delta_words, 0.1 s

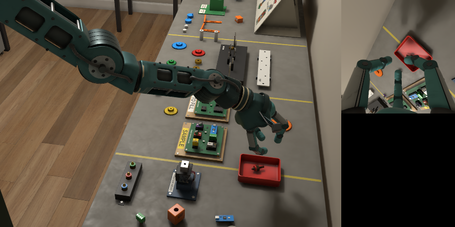R 245 728 837, 41 91 9, -91 41 7, 34, tips 0 -25 152, 22 13 152, -22 13 153. Base. Camera 839, 0 61 80, 100 0 0

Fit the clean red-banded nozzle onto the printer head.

R up 19 near 1 open 1t500500500i500500499m500500500 B500500500
